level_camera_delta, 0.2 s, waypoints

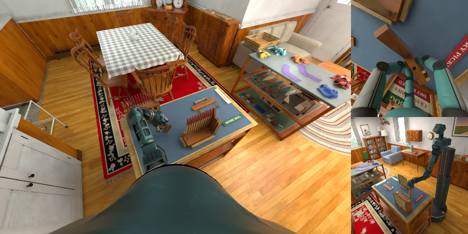R -89 704 441, 22 97 13, -91 26 -34, 10, tips 0 -8 149, 20 11 154, -7 4 150. Base. Camera 1726, 0 81 59, 100 0 0

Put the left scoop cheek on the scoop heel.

R506498507508513512491t500507496i477486488m514492491
